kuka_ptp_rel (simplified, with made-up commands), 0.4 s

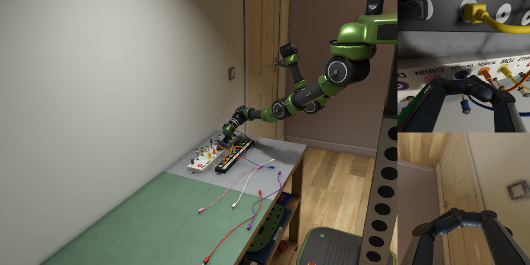R joints 15 29 126 -68 -111 -81, 539 -508 1213, 57 -63 -53, 78 62 9, 0, tips 0 -17 145, 12 -21 97, -12 20 147. L joints -27 47 30 -62 -91 -49, 729 65 845, 41 30 -86, -1 95 32, 0, tips 0 18 145, 12 21 97, -12 -20 147. Torso joints 615. Base. Camera -52 1500 1624, 50 -78 -39, -85 -52 -7

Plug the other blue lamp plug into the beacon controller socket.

L: PTP_REL {A1 -2.08, A2 -6.99, A3 20.96, A4 -0.96, A5 -8.27, A6 -11.49}
L: GRIP(0.4)
